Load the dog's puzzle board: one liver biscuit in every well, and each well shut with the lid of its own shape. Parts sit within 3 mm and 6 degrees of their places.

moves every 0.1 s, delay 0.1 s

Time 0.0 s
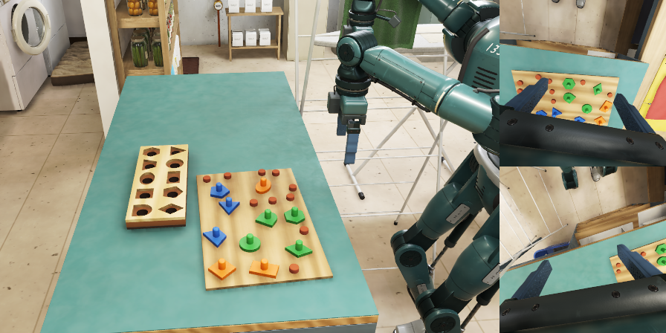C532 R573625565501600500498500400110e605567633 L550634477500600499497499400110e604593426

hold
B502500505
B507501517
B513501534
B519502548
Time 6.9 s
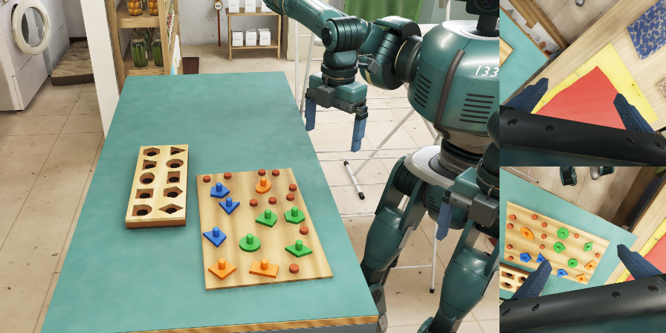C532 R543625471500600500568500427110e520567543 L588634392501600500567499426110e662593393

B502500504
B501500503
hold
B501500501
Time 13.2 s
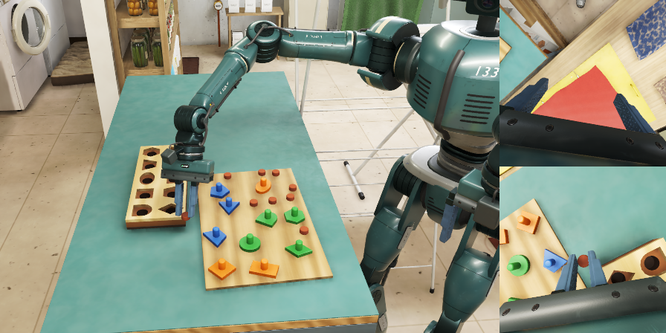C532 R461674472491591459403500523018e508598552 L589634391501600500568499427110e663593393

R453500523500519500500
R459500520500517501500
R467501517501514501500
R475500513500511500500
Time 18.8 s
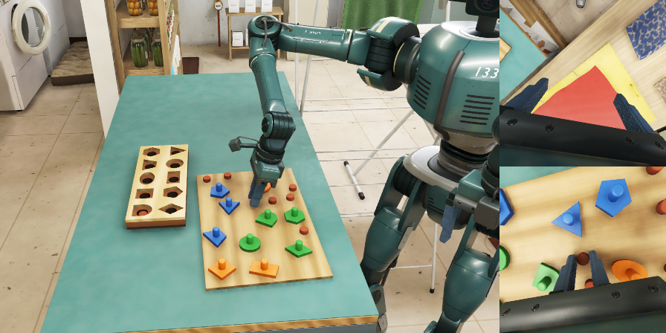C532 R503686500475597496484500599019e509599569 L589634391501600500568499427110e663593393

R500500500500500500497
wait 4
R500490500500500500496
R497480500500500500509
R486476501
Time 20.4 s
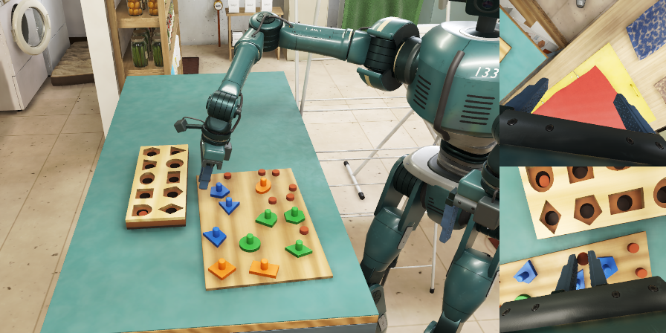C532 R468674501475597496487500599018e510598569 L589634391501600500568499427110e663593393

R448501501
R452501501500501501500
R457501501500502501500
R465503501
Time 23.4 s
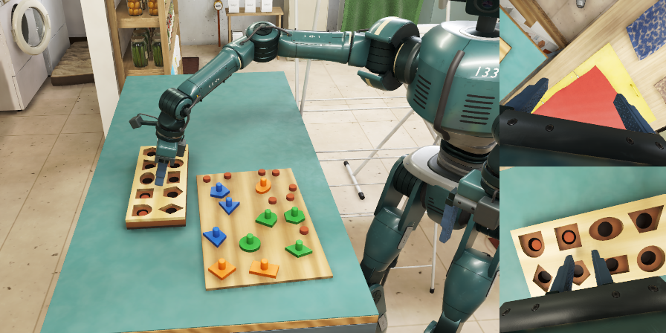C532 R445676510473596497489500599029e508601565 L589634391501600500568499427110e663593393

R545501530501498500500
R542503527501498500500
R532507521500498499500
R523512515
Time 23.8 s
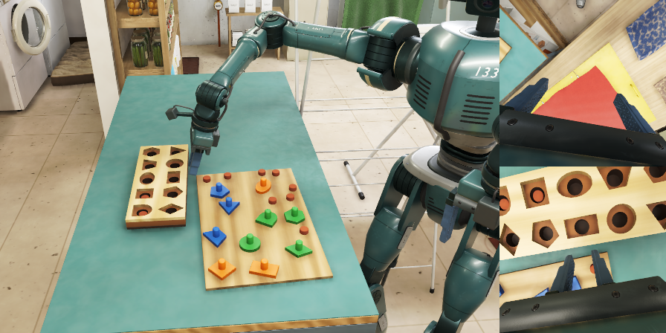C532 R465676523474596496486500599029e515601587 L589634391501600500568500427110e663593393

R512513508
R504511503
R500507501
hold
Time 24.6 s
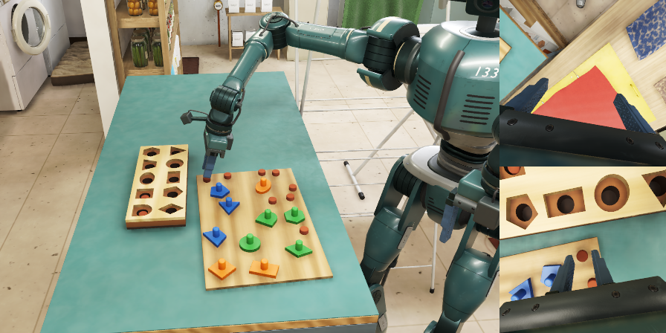C532 R471682527475597496485500599029e518604592 L589634391501600500568499427110e663593393

R499510498
R500507500
hold
R500501500
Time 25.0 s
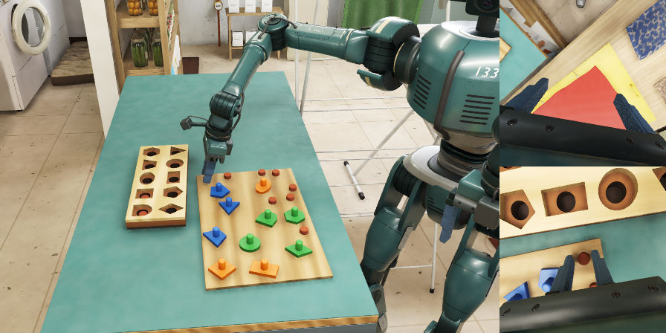C532 R471685526475597496484500599029e517604590 L589634391501600500568499427110e663593393

R500500500500500500497
R500500500500500500496
hold
R500500500500500500497
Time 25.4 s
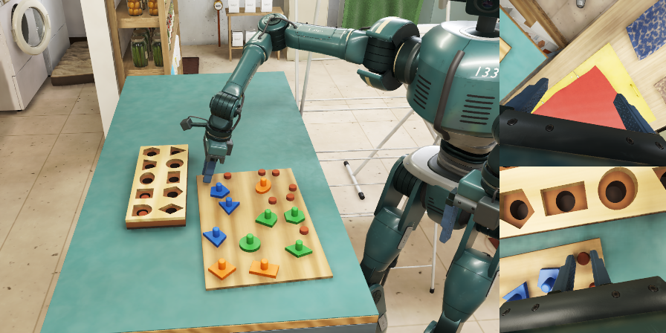C532 R471686526475597496484500599025e517604590 L589634391501600500568499427110e663593393

hold
R500500500500500500497
hold
R500500500500500500497
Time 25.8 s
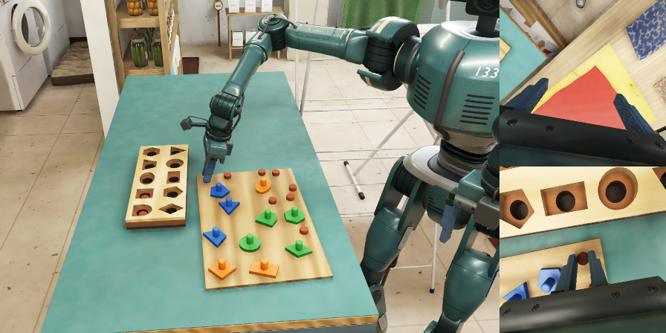C532 R471686526475597496484500599019e517604590 L589634391501600500568499427110e663593393

hold
hold
R500500500500500500496
R500500500500500500509
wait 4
R499489499
R496478499
R483474497500501500500
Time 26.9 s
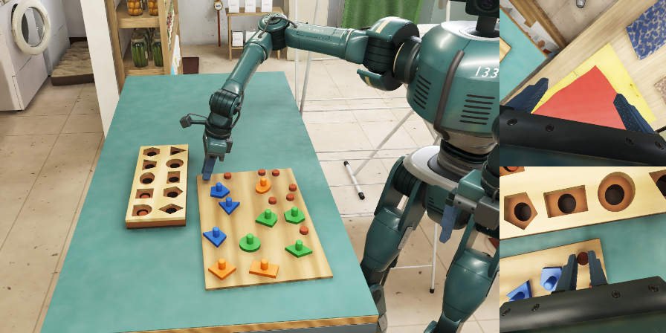C532 R470682526475597496484500599018e517604591 L589634391501600500568499427110e663593393

R468477495500502500500
R454485491501502500500
R446494490501503500500
R446499491500503500500
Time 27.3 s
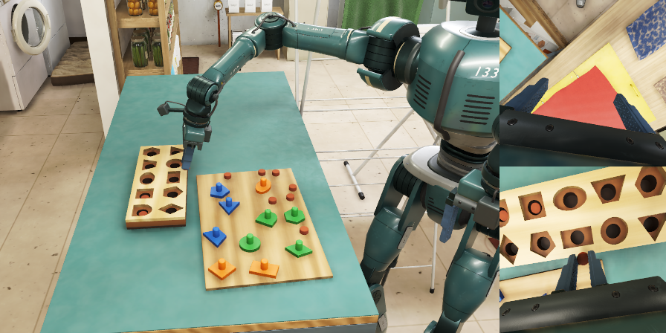C532 R454674523475597497487499599018e514602585 L589634391501600500568499427110e663593393

R452501492499502501500
R460503493500502501500
R470505495
R482507497500501501500
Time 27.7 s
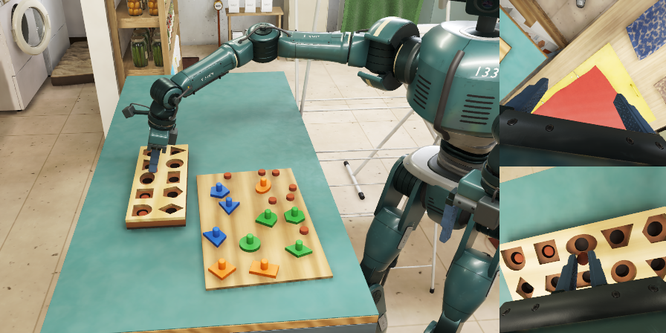C532 R435674520475597498490500600018e509604566 L589634391501600500568499427110e663593393

R492507499
R497505501
R499502500
hold
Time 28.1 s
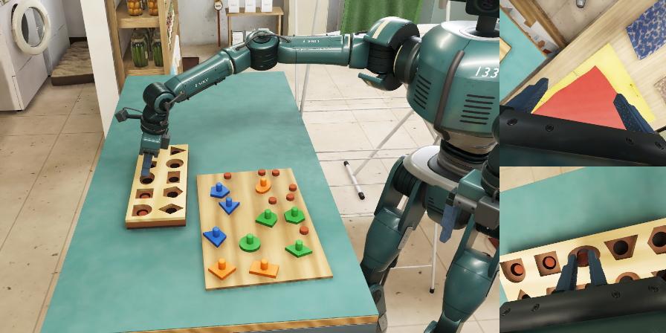C532 R431677520474597498491500600018e508607559 L589634391501600500568499427110e663593393

hold
R500505501
R500510501
R500511500
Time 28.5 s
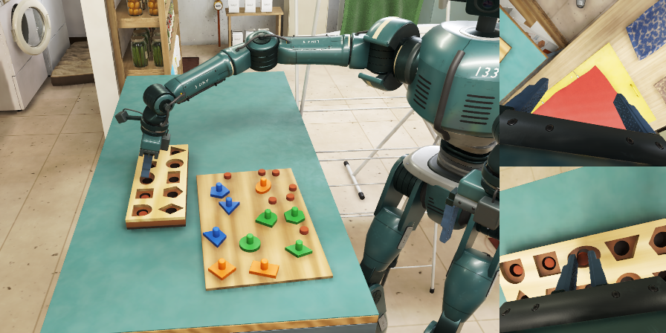C532 R431678520474597498491500600018e508607559 L589634391501600500568499427110e663593393

R500509500
R500507500
R500505500500500500510
R500503500500500500508
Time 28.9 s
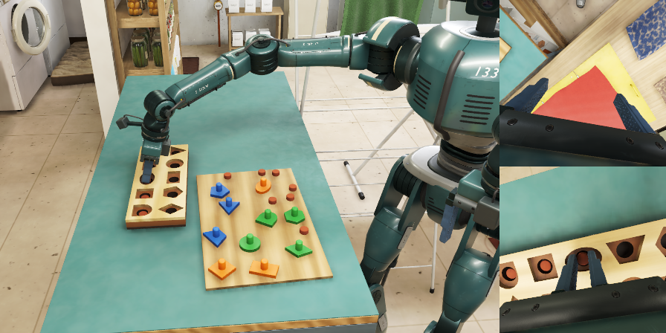C532 R431682520474597498491500600018e508609558 L589634391501600500568499427110e663593393

hold
hold
hold
hold
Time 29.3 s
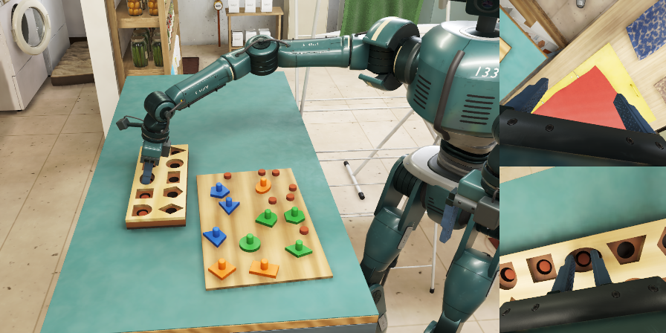C532 R431682520474597498491500600026e508609558 L589634391501600500568499427110e663593393

R500490500
R502482500500500500503
R510484502
R520490505500499500500
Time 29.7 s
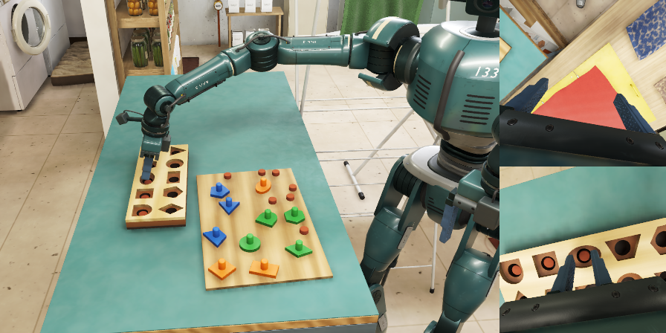C532 R432678520474596498491500600030e508607560 L589634391501600500568499427110e663593393

R532495507
R541498509500499500500e509488540
R548499510500498500500
R553500510
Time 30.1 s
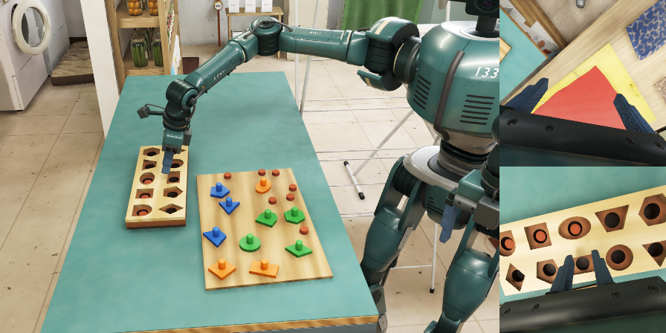C532 R447676523474596497489500599029e511602575 L589634391501600500568499427110e663593393

R554500511500498499500
R552501512500498499500
R549502511500498499500
R544504509
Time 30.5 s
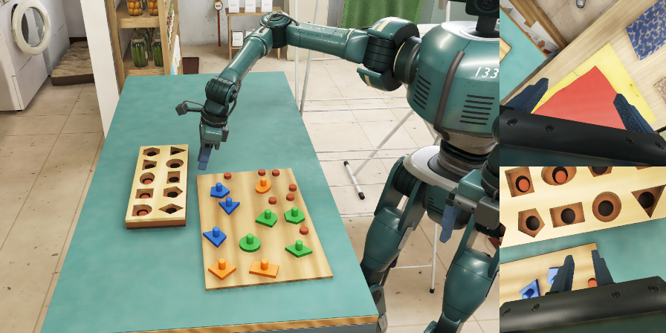C532 R471676528474596496486500599029e518603592 L589634391501600500568499427110e663593393

R534509507501499500500
R524513505
R513512503500499499500
R504510501
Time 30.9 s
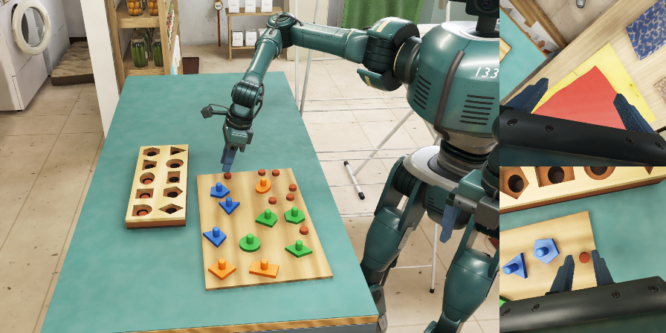C532 R485680530474596496485500599029e523606600 L589634391501600500568499427110e663593393

R500506500
hold
hold
R501504499
R501509499
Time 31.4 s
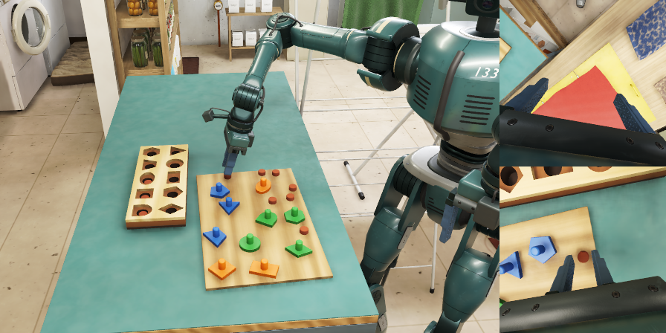C532 R485682530475597496484500599029e524606600 L589634391501600500568499427110e663593393

R500510500
R500507500
R500504500
hold
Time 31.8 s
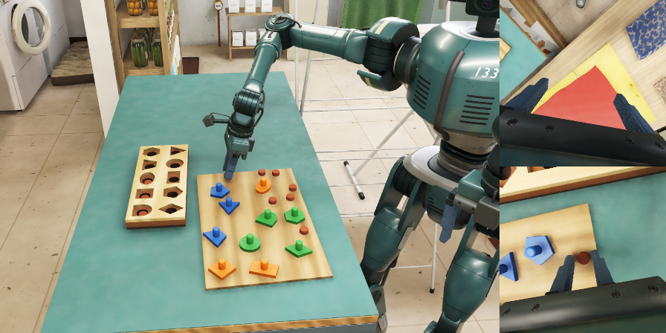C532 R485685530475597496484500599029e523606599 L589634391501600500568499427110e663593393

hold
R500500500500500500497
hold
R500500500500500500497
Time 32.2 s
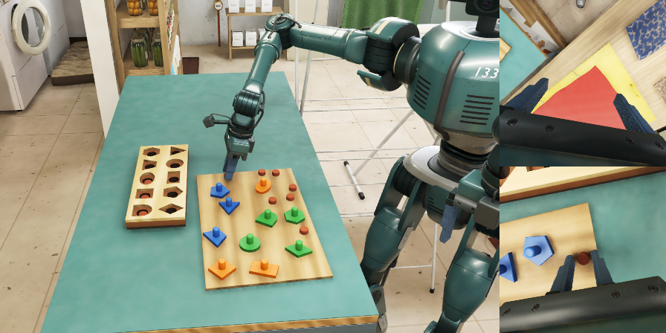C532 R485686530475597496484500599026e523606599 L589634391501600500568499427110e663593393

hold
R500500500500500500497
hold
R500500500500500500497
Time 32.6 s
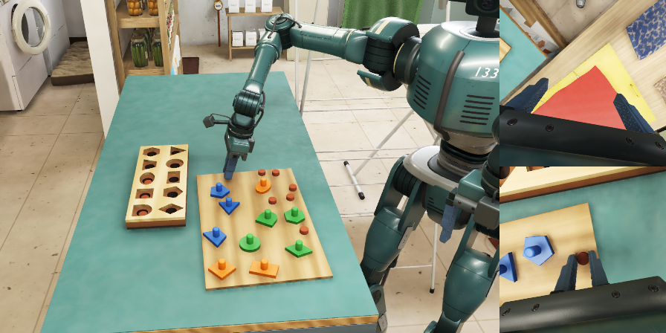C532 R485686530475597496484500599020e523606599 L589634391501600500568499427110e663593393

hold
hold
hold
R500490500
R498481500
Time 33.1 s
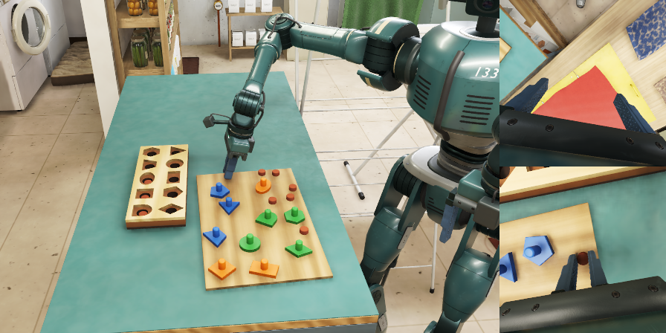C532 R485686530475597496484500599019e523606599 L589634391501600500568499427110e663593393

R487476502
R475476503500501500500
R463483504500502500500
R454491505e491493485
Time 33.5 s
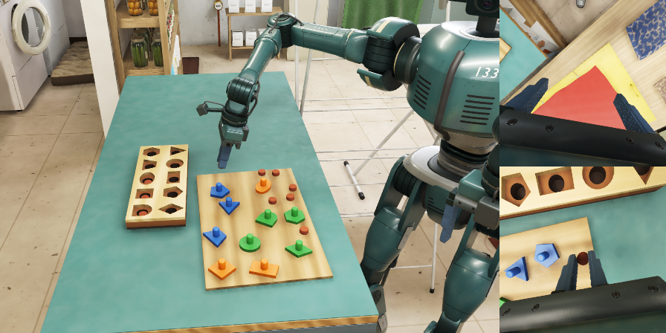C532 R480676531474597496485500599019e523605600 L589634391501600500568499427110e663593393

R451497506500501500500e488491481
R448498506500502500500
R450500506500502500500
R451501505500502501500
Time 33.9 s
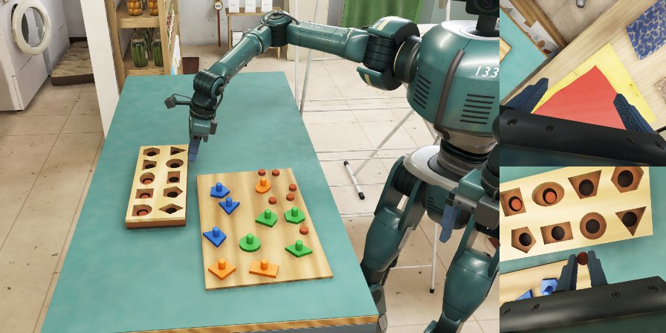C532 R458674534475597497487500599019e518602592 L589634391501600500568499427110e663593393

R453501505500502501500
R459502505
R466503504500501500500
R475505503
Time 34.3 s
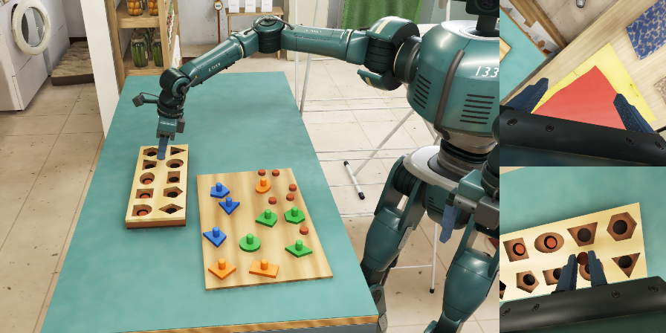C532 R437674536475597497490500599019e512603578 L589634391501600500568499427110e663593393

R485506502
R494507501
hold
R500501500500501501500
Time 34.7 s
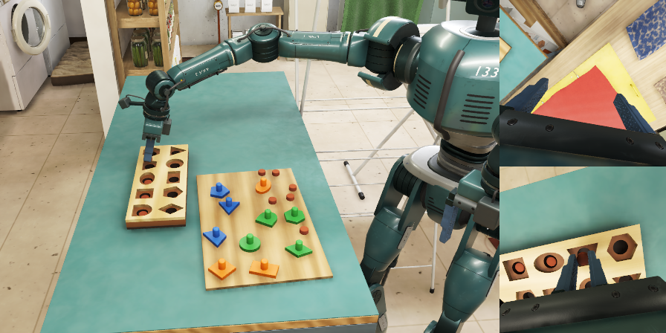C532 R430676537475597498490500600019e509605570 L589634391501600500568499427110e663593393

hold
hold
R500504500
R500507500
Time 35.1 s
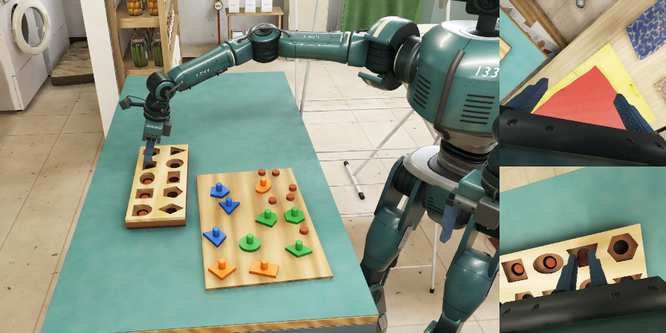C532 R430677537474597498491500600019e510605571 L589634391501600500568499427110e663593393

R500508500
R500506501
R500505500
R500503499500499500508
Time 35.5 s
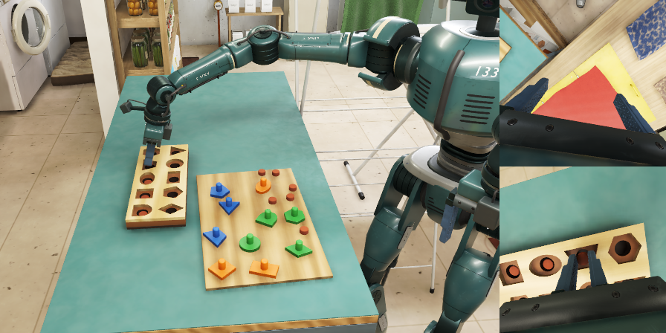C532 R430680537474597498491500600019e509607570 L589634391501600500568499427110e663593393

hold
hold
hold
hold
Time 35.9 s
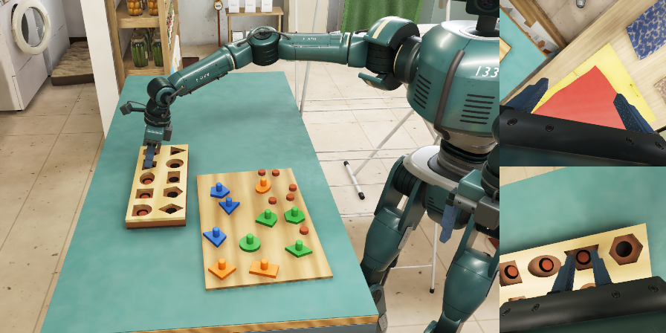C532 R430680537474596498490500600027e509607570 L589634391501600500568499427110e663593393

hold
R500499500500500500497
R500497500499498501473
R499496500496488504500
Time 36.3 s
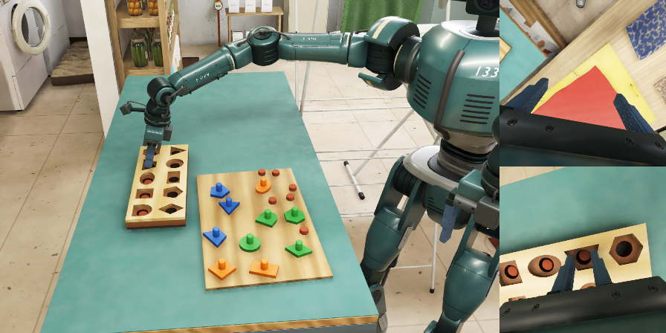C532 R430680537474597498490500600024e509607570 L589634391501600500568499427110e663593393

R499496500493477508500
R499497500491473509500
R500498499490472508500
R500499499489472507500
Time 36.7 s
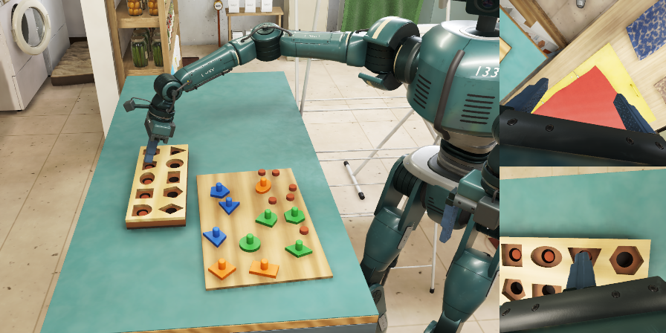C532 R429679537468593480462506592000e512608580 L589634391501600500568499427110e663593393

R500500500489472506500
R500501500488472505500
R500501499488474504500
R500501499492484502500
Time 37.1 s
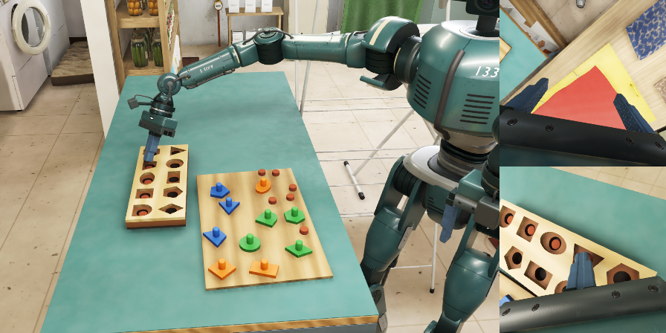C532 R429678537473584452427515567000e514613583 L589634391501600500568499427110e663593393

hold
R501500499
hold
hold
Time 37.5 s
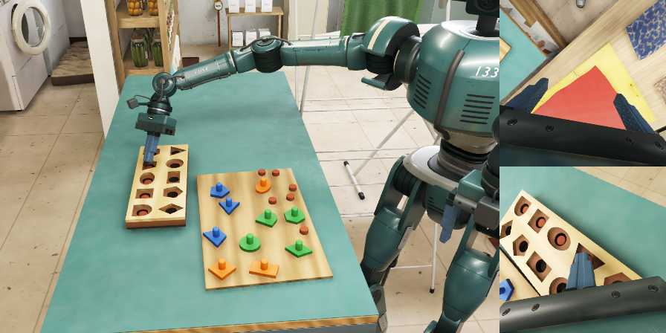C532 R429679536479580443418518555000e513616579 L589634391501600500568499427110e663593393

R500504500
R500508500
R500507500500499501500
R499505501
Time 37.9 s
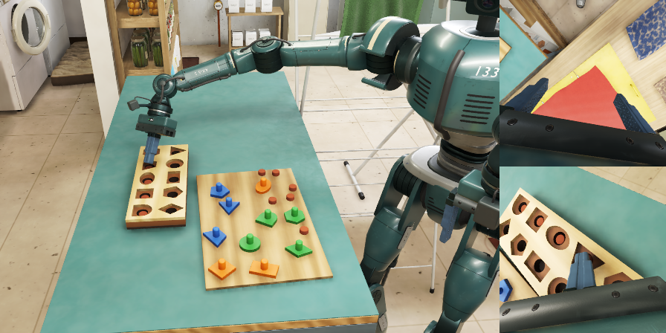C532 R429680537479580443418518555000e513617578 L589634391501600500568499427110e663593393

R500504501500500500500
R500504500
R500503499
R501501499
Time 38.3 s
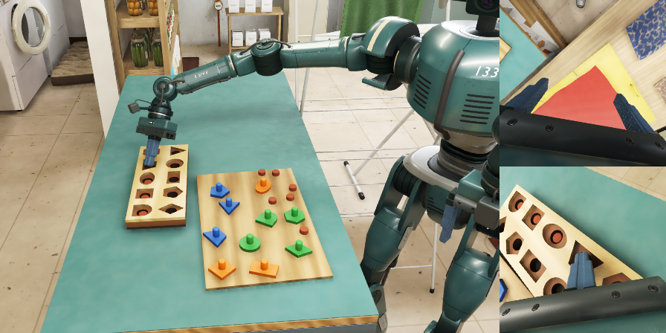C532 R429682537479580443418517555000e513618578 L589634391501600500568499427110e663593393

R502501499
R502500499
R501494499
R499487501501500501530
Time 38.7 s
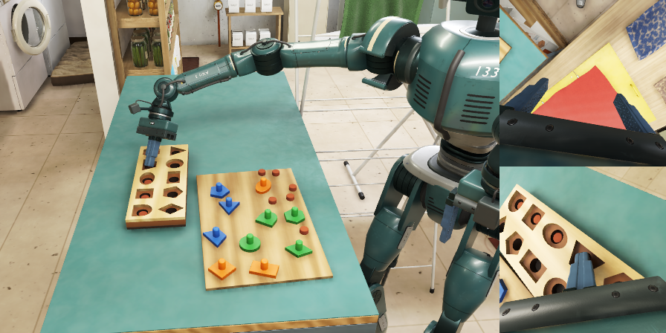C532 R430682536479580443418517555000e513618579 L589634391501600500568499427110e663593393

R497488501506500508500
R498493499509500514500
R499497498506500511500
R500499499
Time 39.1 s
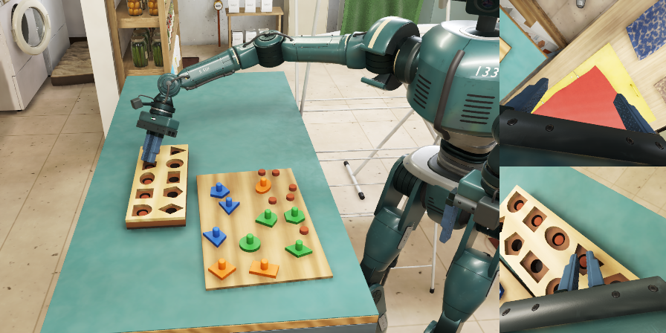C532 R429678536470581450417504555018e515613585 L589634391501600500568499427110e663593393

R500500500
hold
hold
hold
hold
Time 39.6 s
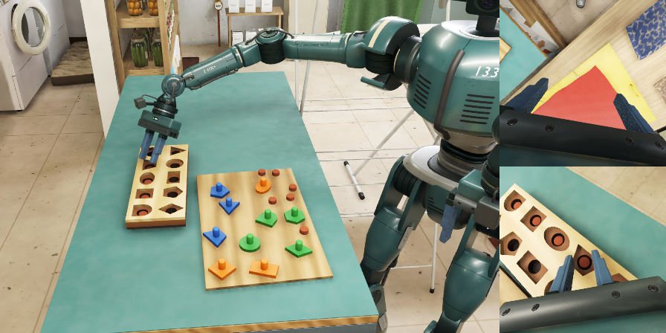C532 R429678536467581451417500555030e516613587 L589634391501600500568499427110e663593393

R507496500502505499500
R516492500503510498500
R526492500503515498500
R535496500503518497500
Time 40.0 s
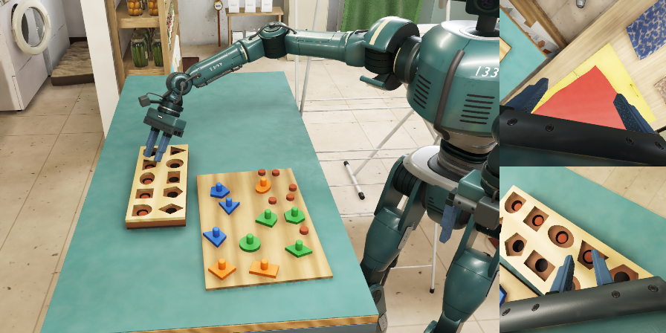C532 R434676536464583457423500564030e518610591 L589634391501600500568499427110e663593393

R541499499503521497500
R544501499503522496500
R547500499503524496500
R551500500503526495500
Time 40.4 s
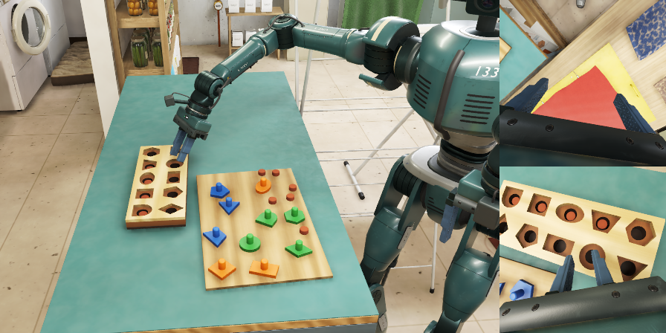C532 R453675536458586473446500584030e525607602 L589634391501600500568499427110e663593393

R552500499502527494500
R553501499502527494500
R555501500501527494500
R556501500500527493500
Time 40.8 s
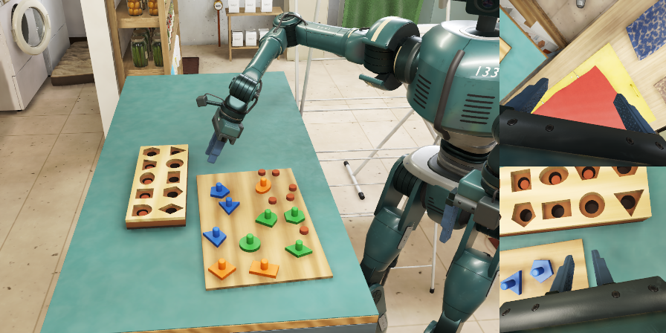C532 R476675535458590493484500599030e528607606 L589634391501600500568499427110e663593393

R556502499500527493500
R557502499500527493500
R554503499499526493500
R550504500498524493500
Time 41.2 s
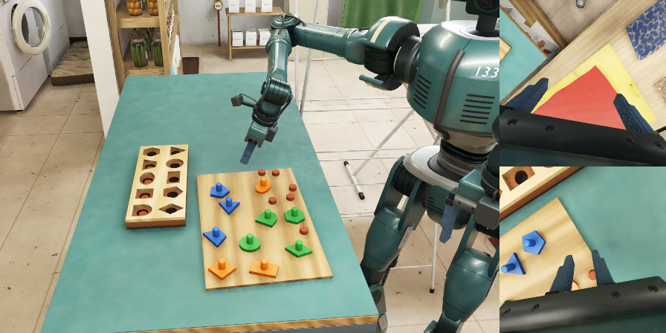C532 R501675535467594507524501597030e527607604 L589634391501600500568499427110e663593393

R543507500498520494500
R531512500499515496500e492500490
R520514499500510497500
R509512500500505498500
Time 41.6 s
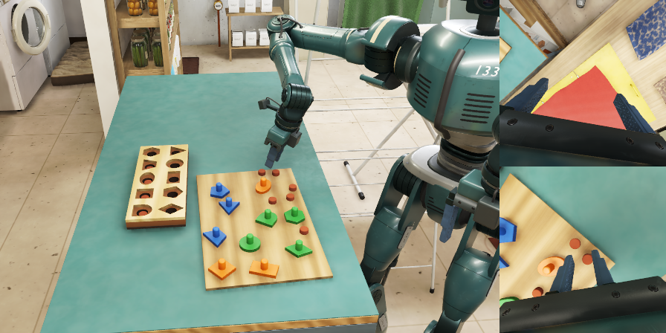C532 R517679535476596513549500587030e524608601 L589633391501600500568499427110e663592393

R503508500
R500503500
hold
hold
R500504500
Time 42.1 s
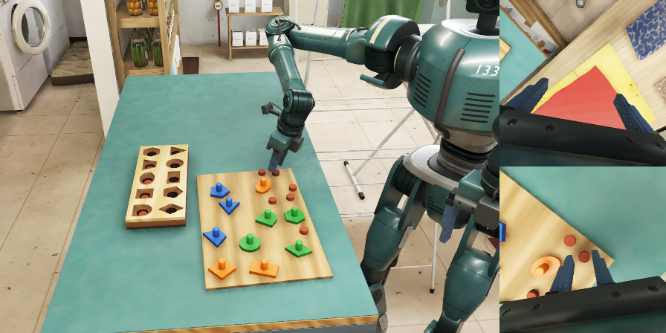C532 R519682535478597514552500586030e523608599 L589634391501600500568499427110e663592393

R501509501499499500500
R501509501
R500506500500500500500
R500503500
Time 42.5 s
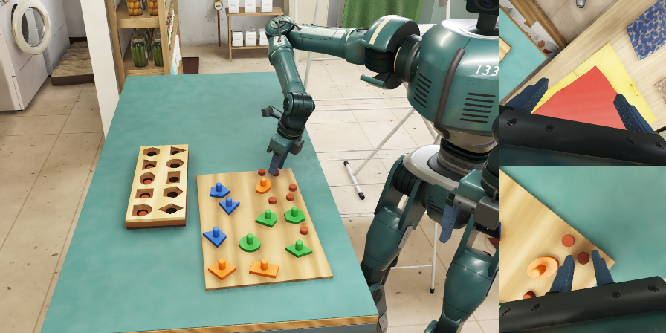C532 R519685535478597513551500586030e523609599 L589634391501600500568499427110e663592393

R500501500
hold
R500500500500500500497
R500500500500500500496
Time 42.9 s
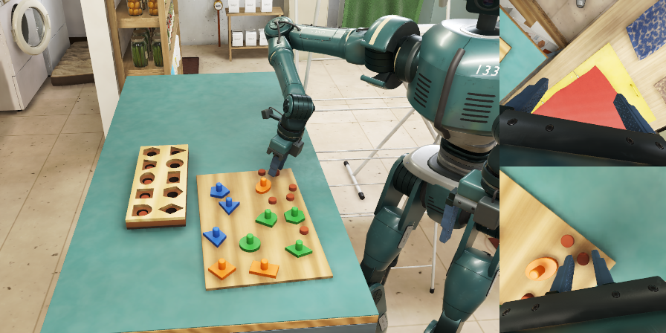C532 R519685535478597513551500586030e523609599 L589634391501600500568499427110e663592393

hold
R500500500500500500497
hold
R500500500500500500497
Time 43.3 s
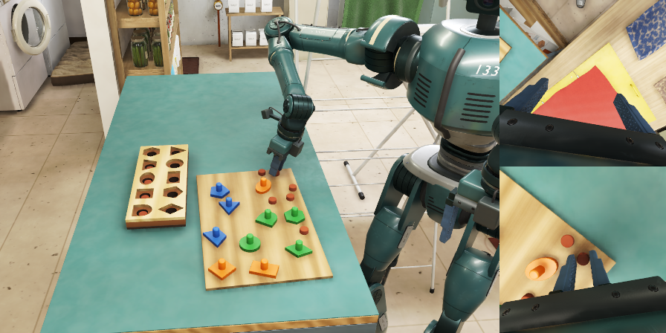C532 R519685535478597513551500586023e523609599 L589634391501600500568499427110e663592393

hold
R500500500500500500497
hold
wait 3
R499489500500500500496
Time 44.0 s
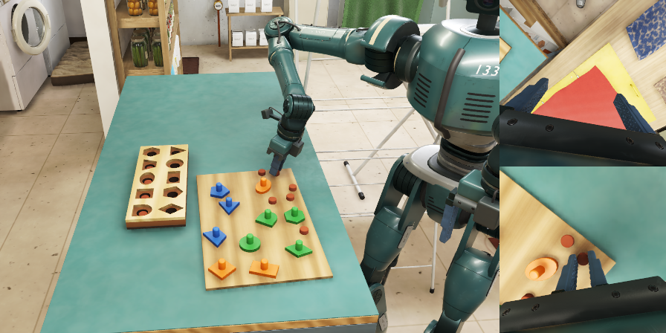C532 R519685535478597513551500586018e523609599 L589634391501600500568499427110e663592393

R496479501500500500509
R484475504
R469477507
R455485510500501500500
